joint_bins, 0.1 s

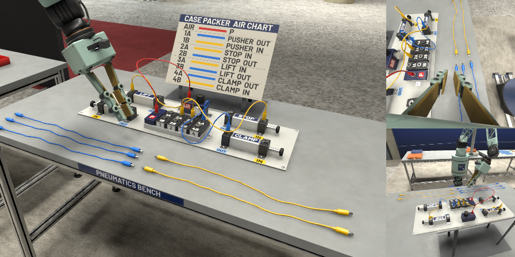R joints 0 47 97 -46 44 -44, 852 -171 118, 2 -50 -86, -98 15 -11, 21. Torso joints 167. Camera 128 -725 567, 80 34 -49, 41 -91 3

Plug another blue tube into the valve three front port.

123 133 128 117 136 133 31 128
